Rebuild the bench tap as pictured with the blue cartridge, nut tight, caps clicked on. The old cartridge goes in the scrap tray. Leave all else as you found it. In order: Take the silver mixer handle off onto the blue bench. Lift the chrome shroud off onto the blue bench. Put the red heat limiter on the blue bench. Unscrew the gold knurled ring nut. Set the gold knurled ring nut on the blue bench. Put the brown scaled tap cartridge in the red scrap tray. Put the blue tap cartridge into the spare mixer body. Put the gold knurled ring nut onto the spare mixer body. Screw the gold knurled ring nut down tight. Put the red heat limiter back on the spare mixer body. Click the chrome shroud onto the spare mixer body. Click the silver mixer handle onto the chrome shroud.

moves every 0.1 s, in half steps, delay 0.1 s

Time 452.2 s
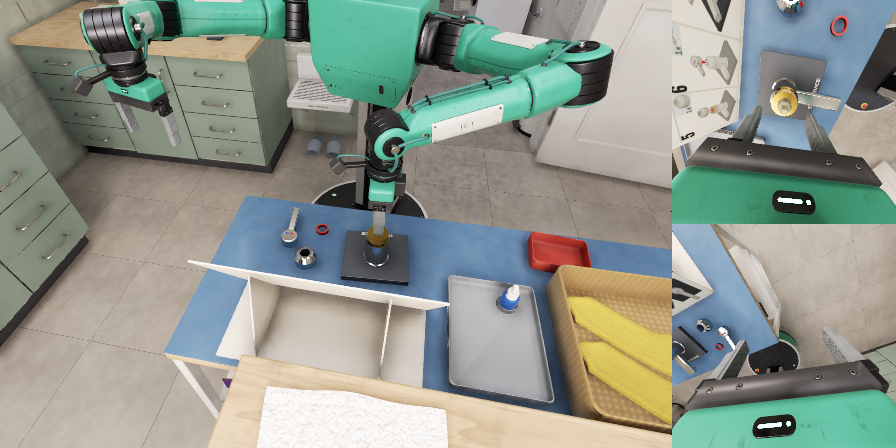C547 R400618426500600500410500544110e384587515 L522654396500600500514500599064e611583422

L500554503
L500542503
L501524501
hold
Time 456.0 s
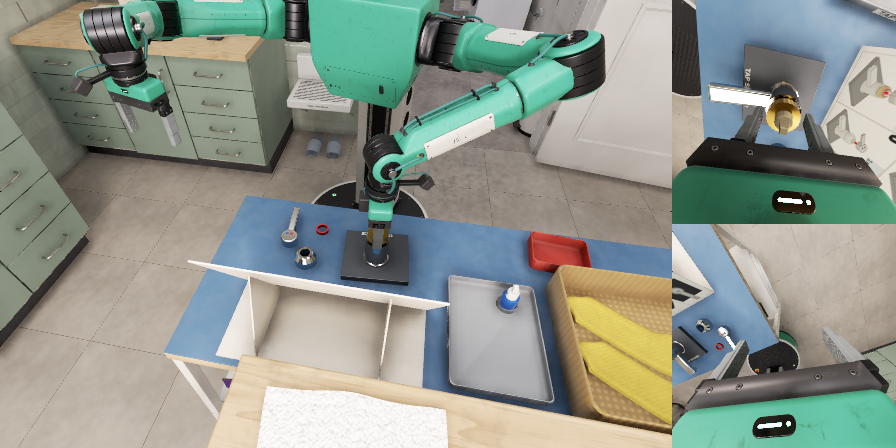C547 R400618426500600500410500544110e384586515 L521665396500600500490500400063e606578421

hold
L501502501500508500500
L501500501500522500500
L503498503500550500500
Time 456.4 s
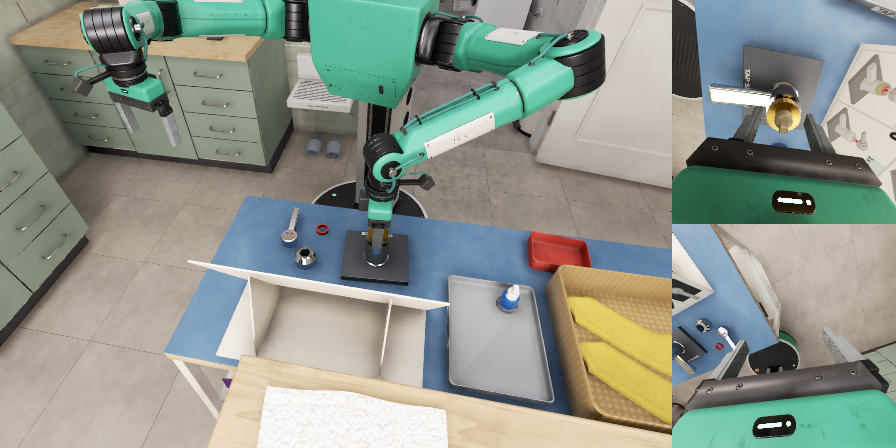C547 R400618426500600500410500544110e384587515 L521665396500600500486500401063e606578421

L503500503501582499500e496510496
L501500501501602499500
L500498503500608500500
L500500503500610500500e498514496
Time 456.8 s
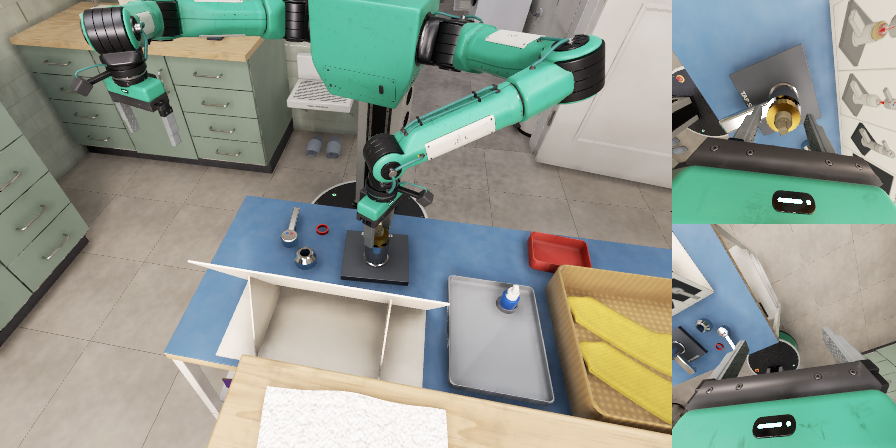C547 R400618426500600500410500544110e384587515 L522665396500600500431500428063e607580421

L500500503500610500500
L500498503501610499500
L503498503501608499500e500510497
L501498501500608500500
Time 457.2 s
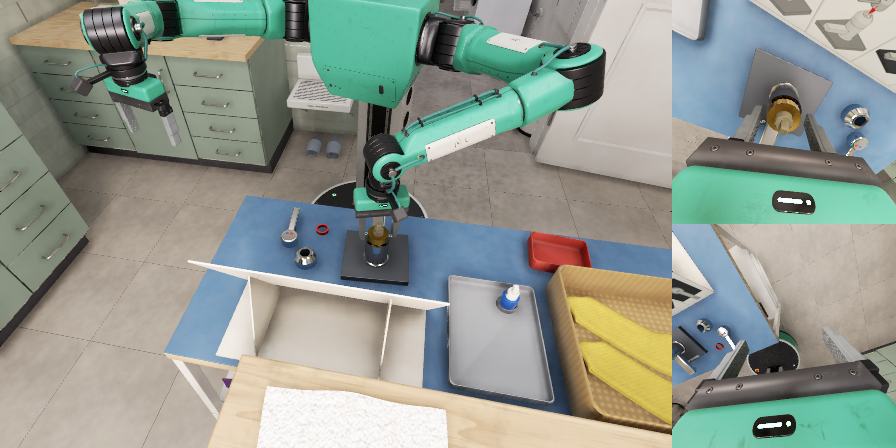C547 R400618426500600500410500544110e384587515 L522665397500600500400500501063e608583421

L500500503500610500500
L500500503500610500500e496512496
L500498500501610499500
L499498501500608500500
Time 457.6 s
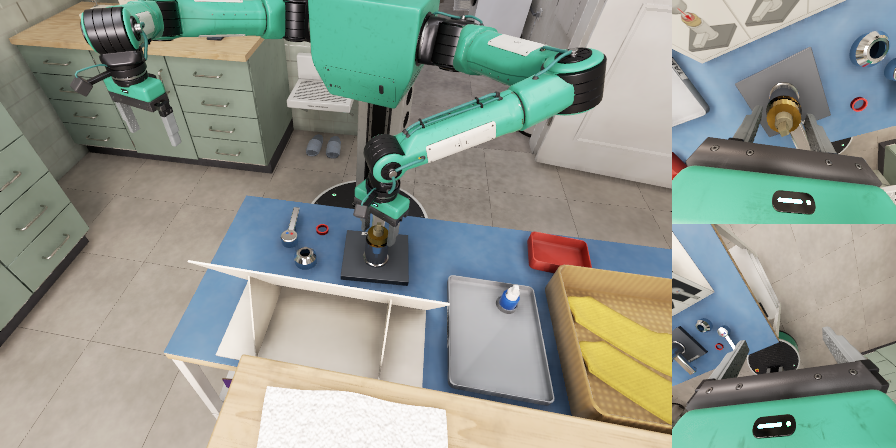C547 R400618426500600500410500544110e384587515 L522665396500600500432500573063e609585420

L500500503500608500500e497510497
L503500503500610500500
L500498503500610500500
L500498503501608499500e497506497
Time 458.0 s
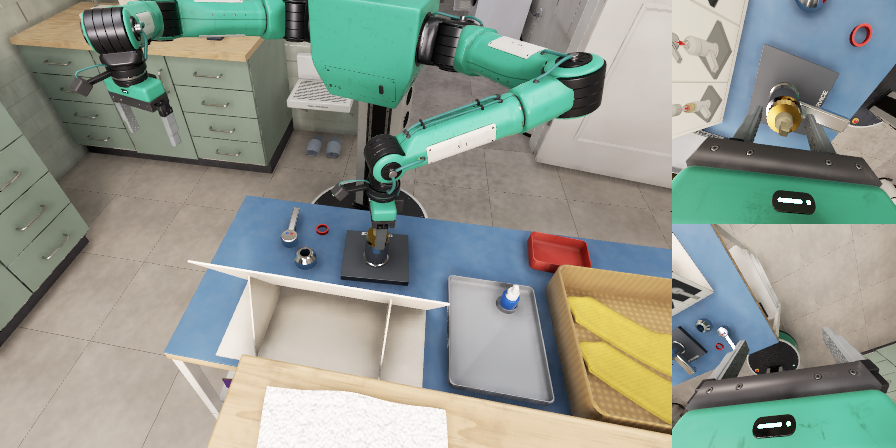C547 R400618426500600500410500544110e384587515 L522666396499600500506500600063e609587420

L500498500499610499500
L500498500500610500500
L500500503501610499500e497510497
L500500503500608500500
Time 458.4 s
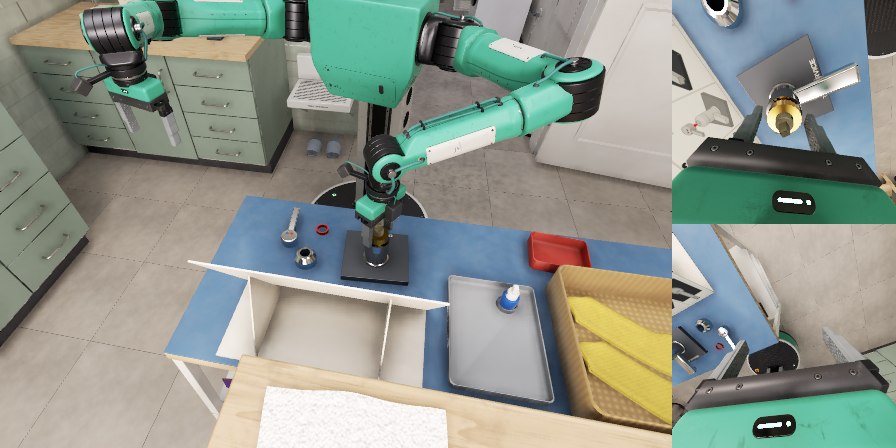C547 R400618426500600500410500544110e384587515 L522666396500600501577500564063e610589420

L500498503500610500500e499504499
L501498501500610500500
L501498501500610500500
L501500501500608500500e499506499
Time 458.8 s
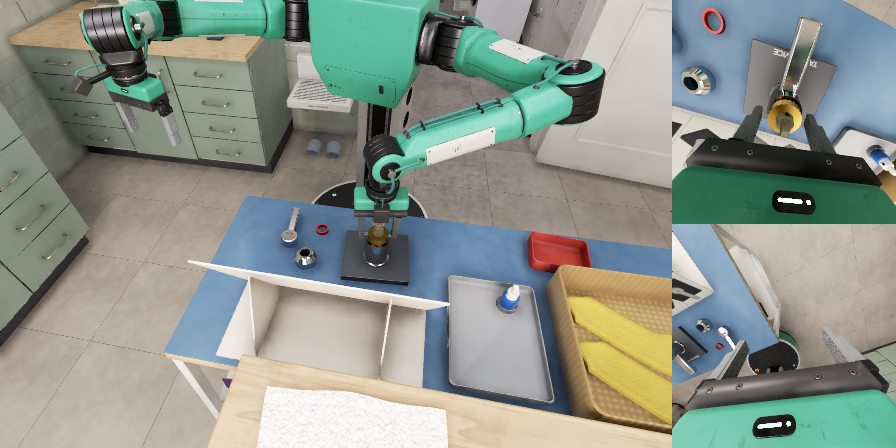C547 R400618426500600500410500544110e384586515 L522666396500600500599500488063e610590420

L500498503500608500500
L500498503500600500500
L500500503501586499500
L501498501500560500500e494504498
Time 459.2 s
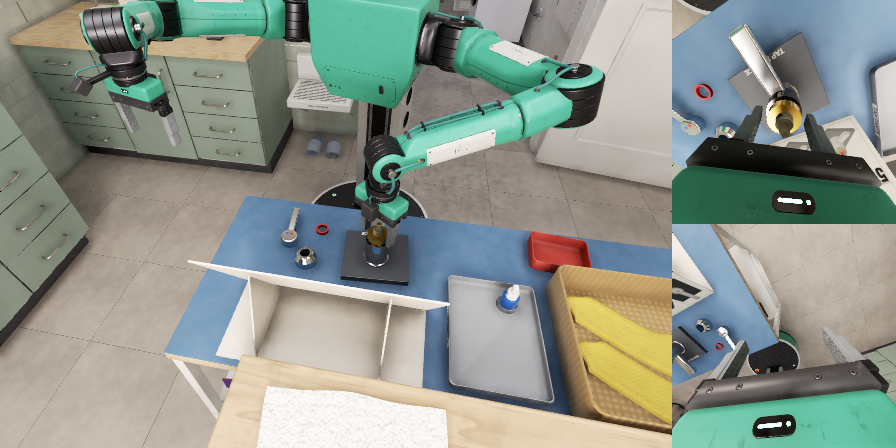C547 R400618426500600500410500544110e384587515 L522666396500600500563500423063e611592420

L499498501500528500500
hold
L500498503
hold
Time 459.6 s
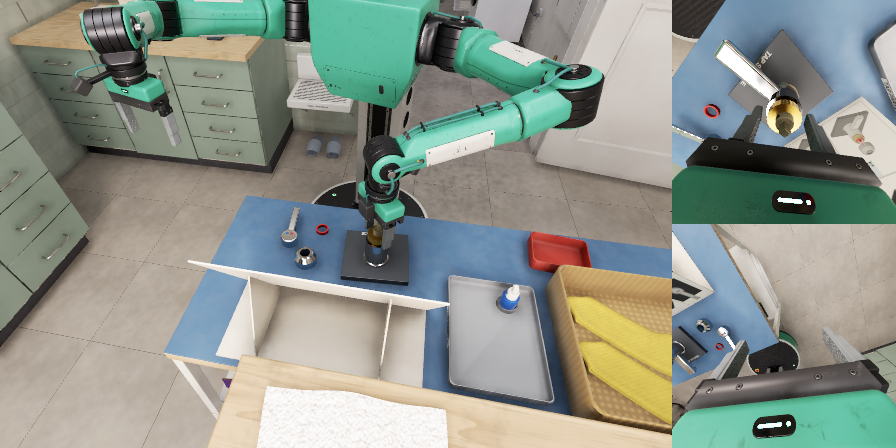C547 R400618426500600500410500544110e384587515 L522666396500600500547500412063e610592420

L501498501500500500471
hold
hold
hold
hold
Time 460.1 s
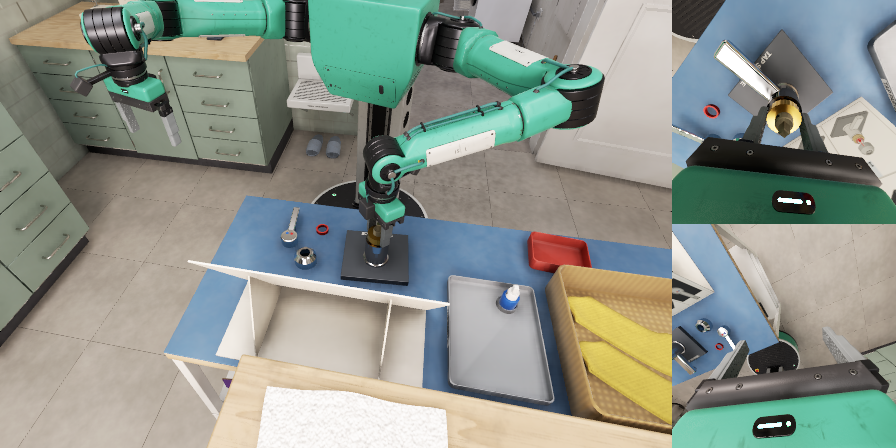C547 R400618426500600500410500544110e384587515 L522666396500600500547500412047e610592420

hold
L500498503500484500500
L500498503499464501500
L500498503499432501500e497492500
L500498503499406501500
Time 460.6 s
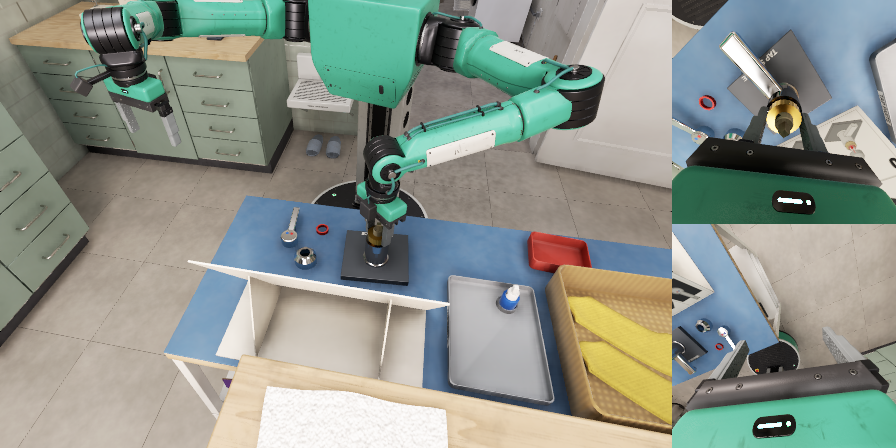C547 R400618426500600500410500544110e384587515 L522666396500600500563500422047e611593420

L500498503500394500500
L500498503499392499500e491496498
L500498503499390499500
L500498503497390500500e493492499
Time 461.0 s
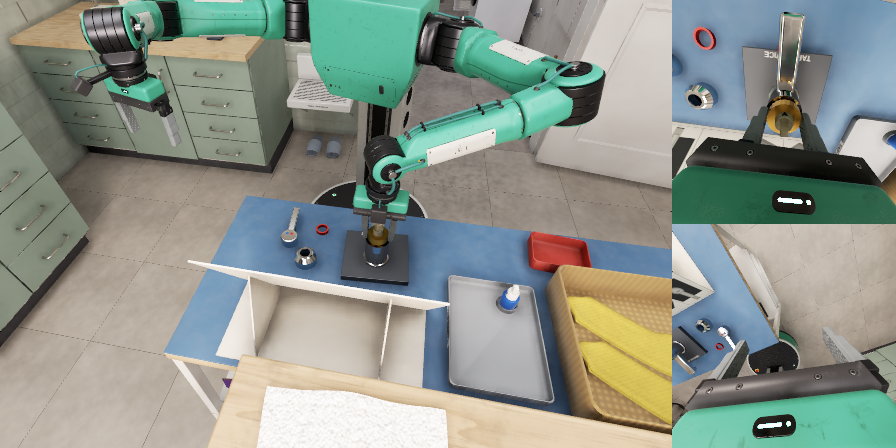C547 R400618426500600500410500544110e384587515 L522666396500600500599500489047e610591420

L500498503497390500500
L500498503500390500500e493490499
L500498503500390500500
L500498503499390501500
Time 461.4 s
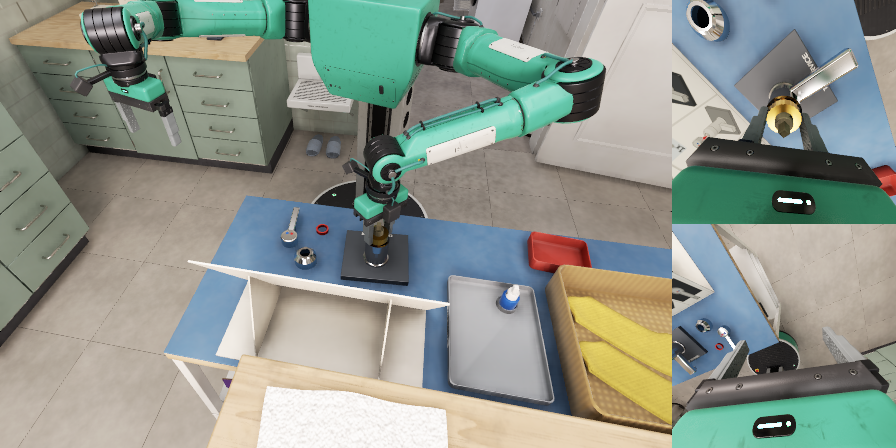C547 R400618426500600500410500544110e384587515 L522666396500600500576500565047e610589420

L500498503499390501500e493494499
L499498501499392501500
L499498501499390501500
L499498501497390500500e493492499
